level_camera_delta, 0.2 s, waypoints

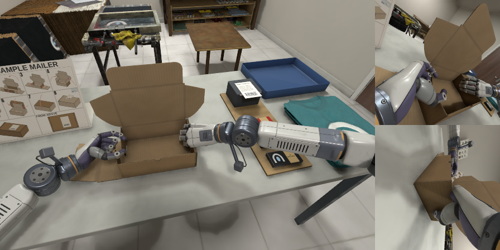R 9 520 431, -30 73 62, -95 -16 -28, 3, tips 12 37 123, 20 55 124, 4 56 124, -13 57 120, -28 59 110. L -210 479 372, 96 24 17, 17 5 -99, 24, tips 22 -21 120, 16 -75 119, 6 -45 63, -10 -43 56, -22 -42 51. Base. Head -12 46. Camera 553, 0 72 70, 100 0 0

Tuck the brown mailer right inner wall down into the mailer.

R499525500505503495497t509536481i500484492m501493497r500498499l502496499 L501506503500500500501t495501500i500500500m500500500r500500500l500500500 B500500500
